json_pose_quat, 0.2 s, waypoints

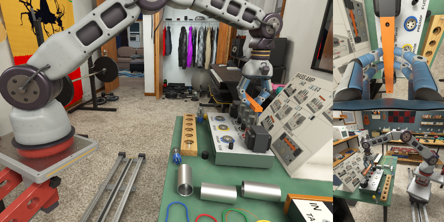R 726 -561 185, 0 1 -100, -37 93 1, 17, tips 18 -16 145, 18 17 145, -18 17 145, -18 -16 145. Camera -29 -609 391, 83 44 -34, 47 -88 1
{"arm": {"position": [0.726, -0.561, 0.185], "rotation": [0.002, -0.189, 0.982, 0.005], "gripper": 0.017, "thumb": [0.018, -0.016, 0.145], "index": [0.018, 0.017, 0.145], "middle": [-0.018, 0.017, 0.145], "ring": [-0.018, -0.016, 0.145]}}

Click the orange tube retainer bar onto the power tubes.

{"arm": {"position": [0.726, -0.561, 0.184], "rotation": [-0.004, -0.189, 0.982, 0.011], "gripper": 0.021, "thumb": [0.018, -0.019, 0.145], "index": [0.018, 0.019, 0.145], "middle": [-0.018, 0.019, 0.145], "ring": [-0.018, -0.018, 0.145]}}
